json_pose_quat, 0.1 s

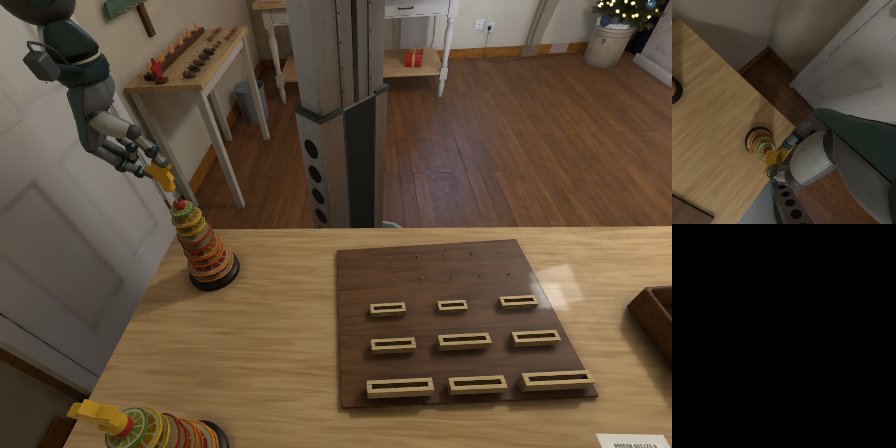R 70 -557 272, 43 42 -80, -57 -56 -60, 10, tips 15 28 124, 16 62 125, 7 44 64. Base. Camera 597 -621 564, -55 43 -71, 67 74 -7
{"arm": {"position": [0.070, -0.557, 0.272], "rotation": [0.291, -0.873, 0.371, -0.124], "gripper": 0.010, "thumb": [0.015, 0.028, 0.124], "index": [0.016, 0.062, 0.125], "middle": [0.007, 0.044, 0.064]}, "base": [0.000, 0.000, 0.000]}

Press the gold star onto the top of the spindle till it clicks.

{"arm": {"position": [0.070, -0.556, 0.273], "gripper": 0.000, "thumb": [0.016, 0.043, 0.120], "index": [0.018, 0.047, 0.120]}}
